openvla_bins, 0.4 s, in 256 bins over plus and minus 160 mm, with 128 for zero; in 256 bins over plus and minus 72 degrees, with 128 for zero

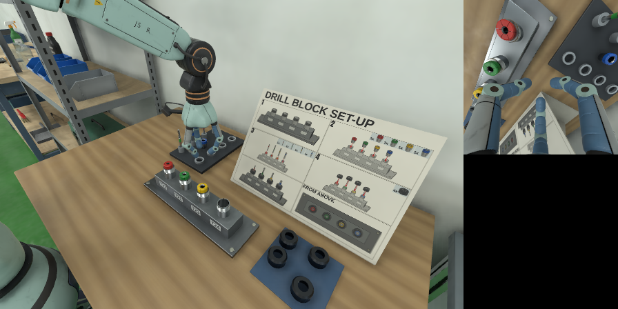R -87 -16 630, -1 81 59, 59 -47 66, 36, tips 0 -26 146, 23 13 146, -22 12 146. Base. Camera 481, 1 -80 -59

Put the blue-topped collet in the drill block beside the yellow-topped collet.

119 91 194 128 125 127 65 128 128 128 128 128 128 128 128 128 128 128 128
